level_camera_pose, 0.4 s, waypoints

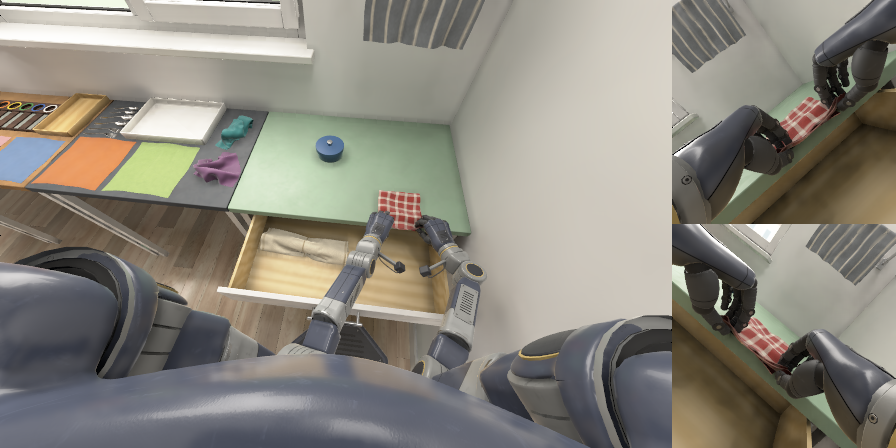R 293 696 380, -14 81 58, -18 -59 79, 0, tips 16 42 122, 20 57 125, 4 58 125, -12 53 122, -28 55 109. L 179 695 395, 27 81 52, -36 58 -73, 3, tips 15 -38 124, 21 -56 125, 4 -56 125, -12 -55 122, -28 -57 110. Base. Head 7 60. Camera 1506, 0 87 50, 100 0 0
R573674345486581558482441579000t500500500i500500500m500500500r500500500l500500500 L545674349527581552464558427003t500500500i500500500m500500500r500500500l500500500 B500500500 E500500

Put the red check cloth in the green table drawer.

R573674345487583554482445581000t501511496i500492497m500495499r500498500l500499500 L545673349525584549463555425000t502484493i499509497m500505498r500504500l501503500
